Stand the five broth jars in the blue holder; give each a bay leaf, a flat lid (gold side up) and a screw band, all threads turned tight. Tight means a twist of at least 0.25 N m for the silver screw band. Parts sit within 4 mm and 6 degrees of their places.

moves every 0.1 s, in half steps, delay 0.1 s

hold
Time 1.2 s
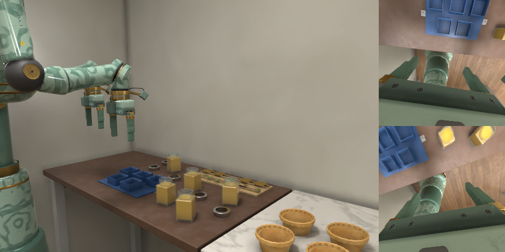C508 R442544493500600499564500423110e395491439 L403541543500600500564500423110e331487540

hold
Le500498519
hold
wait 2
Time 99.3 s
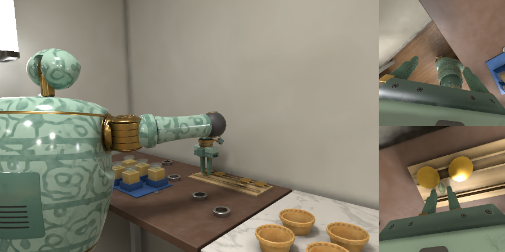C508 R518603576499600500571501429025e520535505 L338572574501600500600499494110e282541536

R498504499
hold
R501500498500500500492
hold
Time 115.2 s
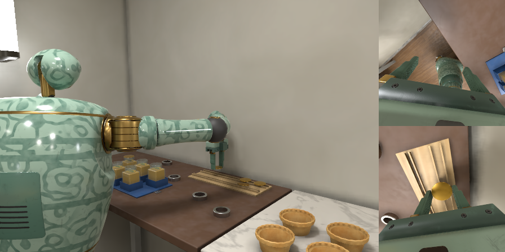C508 R530593574500600500569500573049e521539503 L338572574500600500600500494110e282541536

R408444485
R396464482
R388478482
R386484483
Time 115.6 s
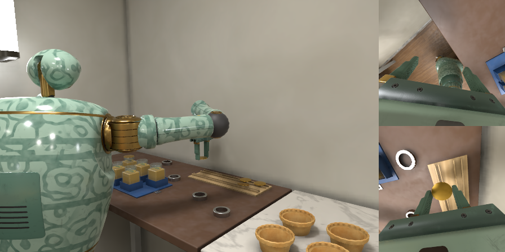C508 R510583572500600501569499573049e523534500 L338572574500600500600500494110e282541536

R387486481
R387488481
R387486481
R386486483
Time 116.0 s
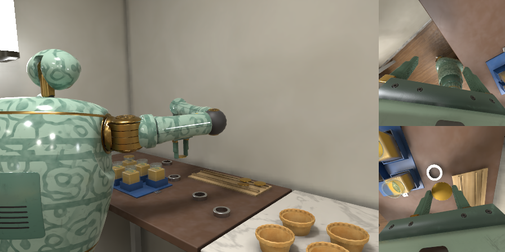C508 R487580568500600500569499573049e521532504 L338572574500600500600500494110e282541536

R384486482
R387486481e466476547
R388486482e459474550
R388486482e453476553
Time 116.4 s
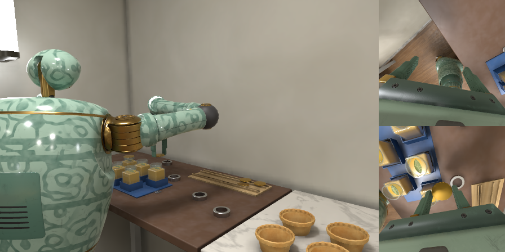C508 R463577565500600500569500573049e515528513 L338572574500600500600500494110e282541536

R387486481e445474555
R388490482
R387490484
R393500483
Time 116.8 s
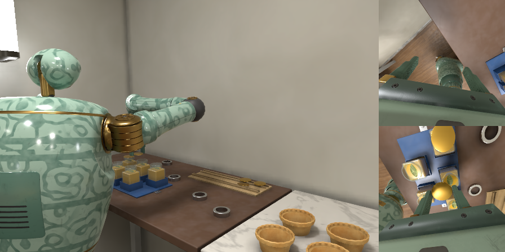C508 R439575562500600500569500573049e503523525 L338572574500600500600500494110e282541536

R399512484
R431524490
R464528494
R488518497
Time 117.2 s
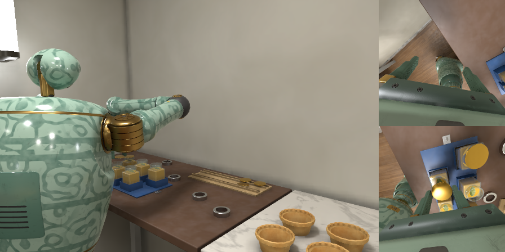C508 R421578559500600500569500573049e489521535 L338572574501600500600499494110e282541536

hold
R500500500
hold
hold
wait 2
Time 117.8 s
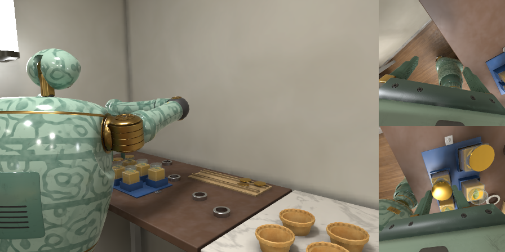C508 R420580559500600500569500573049e488523536 L338572574501600500600499494110e282541536

R503498499
hold
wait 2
R498506499
R497512498
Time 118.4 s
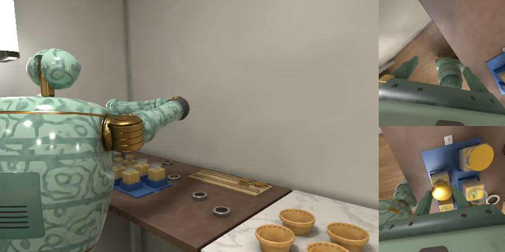C508 R420579559500600500569500573049e488523535 L338572574501600500600499494110e282541536

R497514498
R499514497500500500510
hold
hold
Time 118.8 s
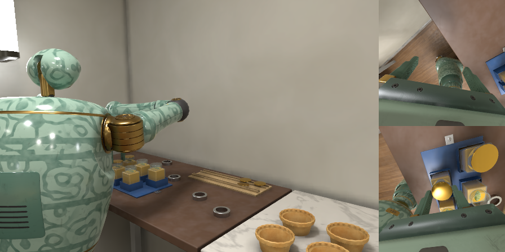C508 R420582559500600500569500573050e488524536 L338572574501600500600499494110e282541536

hold
hold
hold
R506484499
R518470497
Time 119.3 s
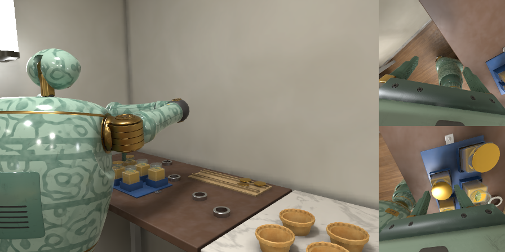C508 R420582559500600500569500573059e488525536 L338572574501600500600499494110e282541536

R550464491
R583468488
R604482485
R611496484
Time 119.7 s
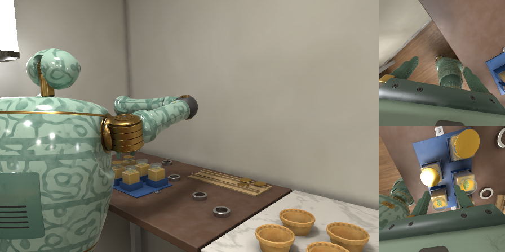C508 R432576558499600500569500573059e497521530 L338572574501600500600499494110e282541536

R613506485e577526430
R611508484
R611510484
R613508485
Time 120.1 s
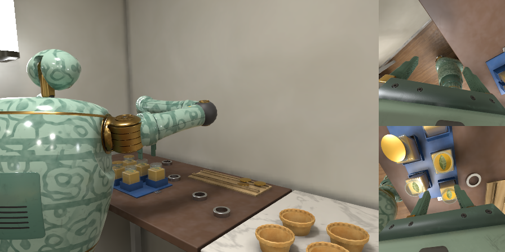C508 R456577554499600500569500573059e513525514 L338572574501600500600499494110e281541536

R613508485
R613508485
R613510485
R611510484
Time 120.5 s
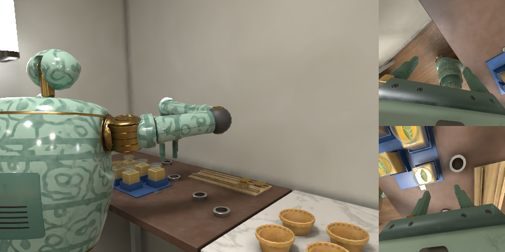C508 R480578551499600500569500573059e524530497 L338572574501600500600499494110e281541536

R611508484
R613508485
R613510485
R613510485
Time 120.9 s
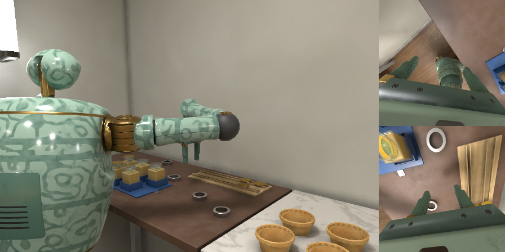C508 R504581548499600500569500573059e528533482 L338572574501600500600499494110e281541536

R610508486
R612508487
R612508487
R613508485
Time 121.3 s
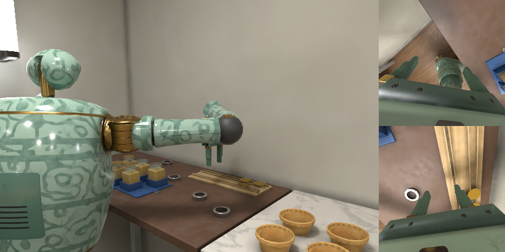C508 R528583545499600500569501573059e530534473 L338572574501600500600499494110e281541536

R613508485
R610508486
R609514488
R608522489
